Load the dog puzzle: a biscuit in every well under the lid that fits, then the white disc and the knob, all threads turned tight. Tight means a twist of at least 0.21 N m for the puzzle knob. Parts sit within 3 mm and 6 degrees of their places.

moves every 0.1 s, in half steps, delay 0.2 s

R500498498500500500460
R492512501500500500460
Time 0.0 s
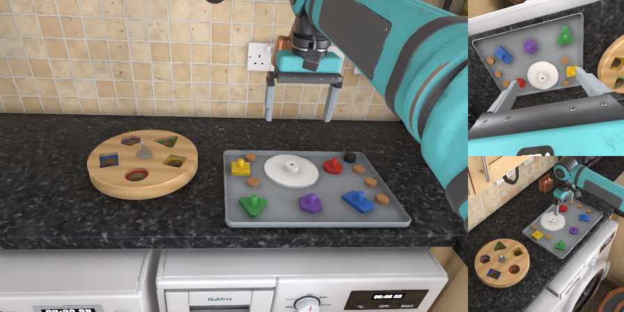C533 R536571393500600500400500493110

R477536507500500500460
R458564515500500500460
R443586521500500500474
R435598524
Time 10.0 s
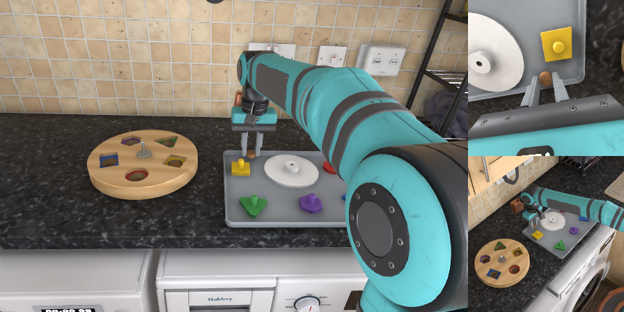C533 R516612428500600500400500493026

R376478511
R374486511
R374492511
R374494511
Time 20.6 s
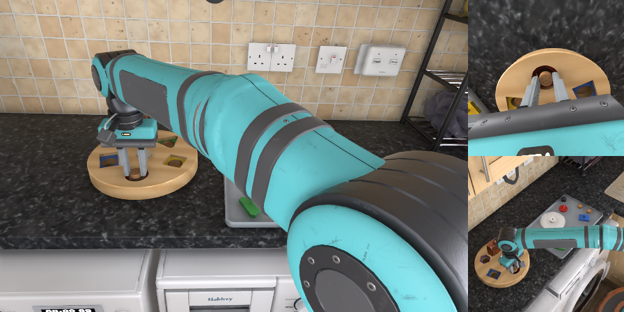C533 R449610395500600500400500493026

hold
R502496498500500500511
hold
hold
hold
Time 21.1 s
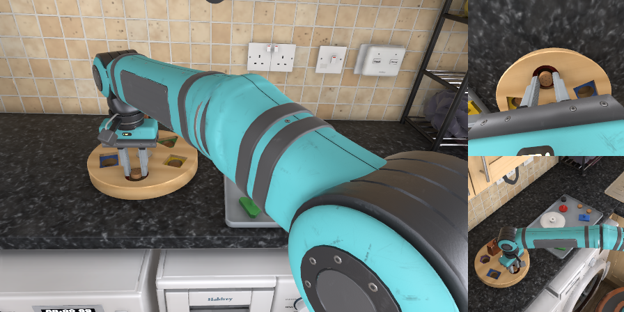C533 R449610395500600500400500493037

R510486497500502500500
R524466499500506500500
R554456501500512500500
R588460503500518502500
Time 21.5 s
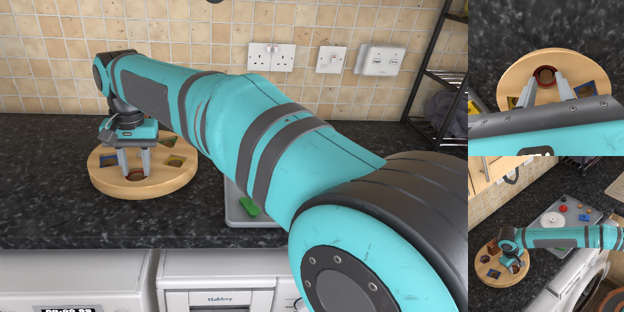C533 R450609395500600500400500494037

R616472506500522500500
R628482506502524500500
R630490506500526500500
R630492506500528500500
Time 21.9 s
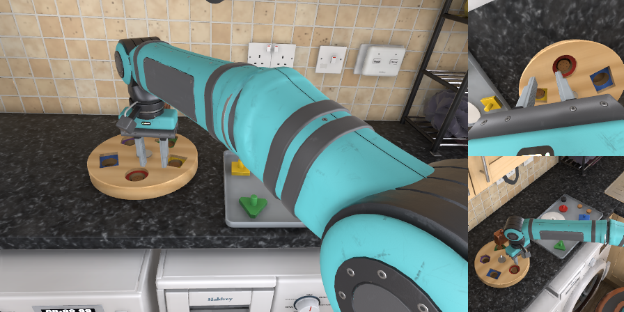C533 R466603396500600500400500505037

R632494506500530500500
R632496506500530498500
R632496506500530498500
R630496506500530498500
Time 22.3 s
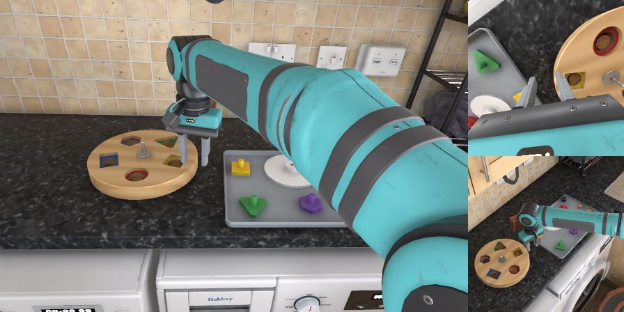C533 R488602397499600500403499523037

R630498506500530498500
R630498506500530498500
R632498506500530498500
R632498508500532498500
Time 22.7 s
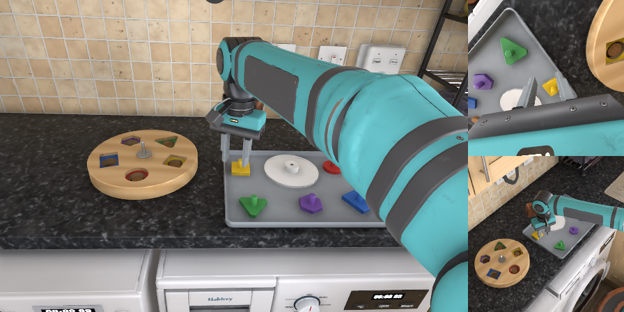C533 R512602399499600500409499540037

R630498508500532498500
R630498508500532498500
R630498506500530498500
R630500506502530498500
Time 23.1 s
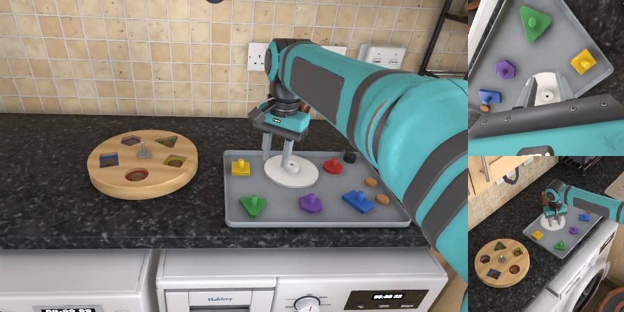C533 R535602400499600500418500558037

R630500506502530498500
R630502506500530498500
R630504508500528498500
R630508508500528498500
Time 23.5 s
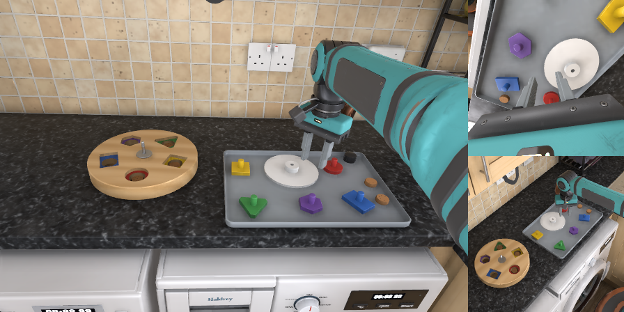C533 R561603402499600500432499574037

R628512508500526498500
R622518507500526498500
R600526504500522498500
R568534502500518498500
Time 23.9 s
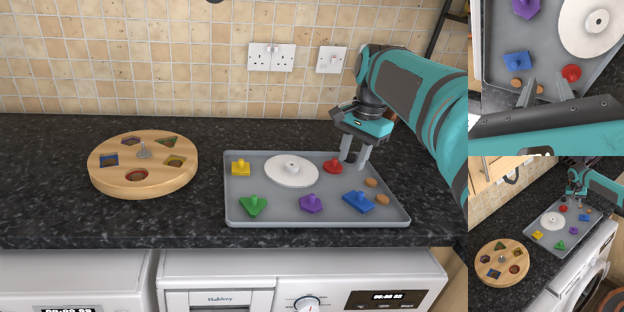C533 R581604403499600500444499583037

R536532500500512498500
R514518500
hold
R500498500500500500500
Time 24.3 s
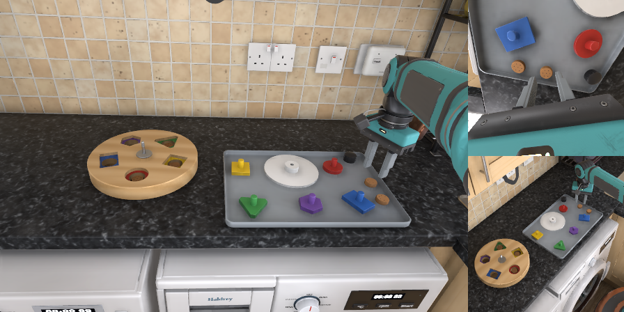C533 R593610404500600500453499588037

hold
hold
R498516498
R498532498
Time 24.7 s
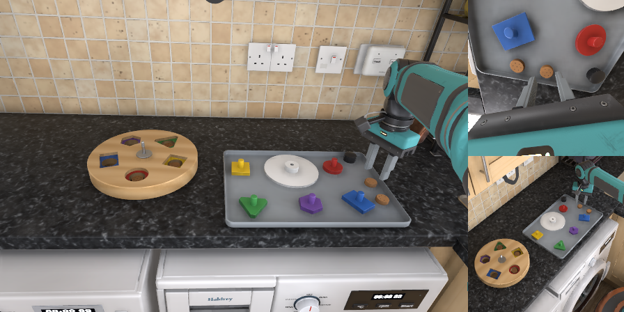C533 R593611404500600500453500588037

R498540498
R498536498
R498522498
hold
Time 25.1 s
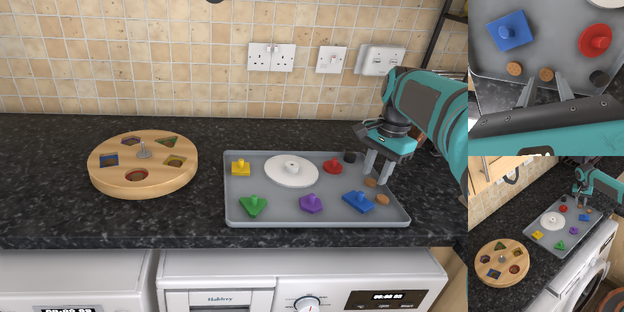C533 R593616404500600500453500588037

hold
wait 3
R496498500
R494498499
hold
